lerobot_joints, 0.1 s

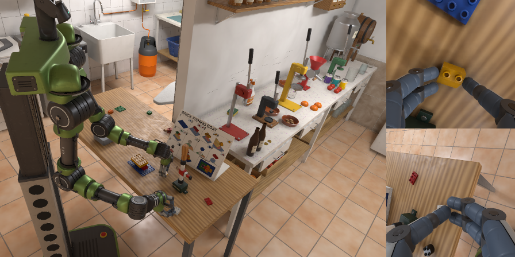R joints 43 -16 111 70 -75 76, 457 -351 151, 60 5 -80, -57 -67 -47, 0, tips 0 -8 142, 12 4 146, -12 4 146. L joints -31 17 65 -40 -78 -92, 540 23 23, 0 0 -100, 65 76 0, 31, tips 0 24 145, 12 -24 146, -12 -24 146. Torso joints 816. Base. Camera 121 -1158 1259, 35 74 -58, 93 -35 12
{"right_j1.pos": 43.0, "right_j2.pos": -16.5, "right_j3.pos": 110.8, "right_j4.pos": 70.1, "right_j5.pos": -74.6, "right_j6.pos": 76.5, "right_grip.pos": 0, "right_thumb_x.pos": 0.0, "right_thumb_y.pos": -8.0, "right_thumb_z.pos": 142.1, "right_index_x.pos": 11.5, "right_index_y.pos": 4.2, "right_index_z.pos": 146.2, "right_middle_x.pos": -11.5, "right_middle_y.pos": 3.9, "right_middle_z.pos": 146.2, "left_j1.pos": -31.3, "left_j2.pos": 17.3, "left_j3.pos": 64.9, "left_j4.pos": -40.5, "left_j5.pos": -77.8, "left_j6.pos": -91.9, "left_grip.pos": 24, "left_thumb_x.pos": 0.0, "left_thumb_y.pos": 24.0, "left_thumb_z.pos": 145.2, "left_index_x.pos": 11.5, "left_index_y.pos": -24.1, "left_index_z.pos": 146.3, "left_middle_x.pos": -11.5, "left_middle_y.pos": -23.5, "left_middle_z.pos": 146.4, "t1.pos": 815.8, "forward.pos": 0.0, "left.pos": 0.0, "turn_left.pos": 0.0}

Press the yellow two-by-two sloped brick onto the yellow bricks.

{"right_j1.pos": 42.9, "right_j2.pos": -16.5, "right_j3.pos": 110.8, "right_j4.pos": 70.1, "right_j5.pos": -74.5, "right_j6.pos": 76.5, "right_grip.pos": 0, "right_thumb_x.pos": 0.0, "right_thumb_y.pos": -4.0, "right_thumb_z.pos": 141.1, "right_index_x.pos": 11.5, "right_index_y.pos": 0.2, "right_index_z.pos": 145.2, "right_middle_x.pos": -11.5, "right_middle_y.pos": -0.1, "right_middle_z.pos": 145.2, "left_j1.pos": -31.4, "left_j2.pos": 17.2, "left_j3.pos": 65.2, "left_j4.pos": -40.4, "left_j5.pos": -78.0, "left_j6.pos": -92.0, "left_grip.pos": 10, "left_thumb_x.pos": 0.0, "left_thumb_y.pos": 20.0, "left_thumb_z.pos": 145.2, "left_index_x.pos": 11.5, "left_index_y.pos": -20.1, "left_index_z.pos": 146.3, "left_middle_x.pos": -11.5, "left_middle_y.pos": -18.5, "left_middle_z.pos": 146.4, "t1.pos": 815.8, "forward.pos": 0.0, "left.pos": 0.1, "turn_left.pos": 0.0}
